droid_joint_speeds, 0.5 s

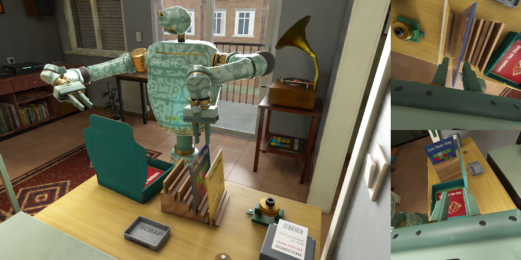R joints 64 56 -52 89 146 -80 145, 507 -214 347, 16 85 -50, 98 -18 0, 28. L joints 107 43 -108 87 130 -104 74, 508 280 281, 1 8 -100, -1 -100 -8, 28. Torso joints 495. Base. Camera 1243 522 662, -86 -31 -40, -35 94 1

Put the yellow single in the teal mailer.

[0.00, 0.00, 0.00, 0.00, 0.00, 0.00, 0.00, 0.75, 0.03, 0.07, -0.02, -0.07, 0.01, -0.09, -0.06, 0.75, 0.000, 0.000, 0.000, 0.000]
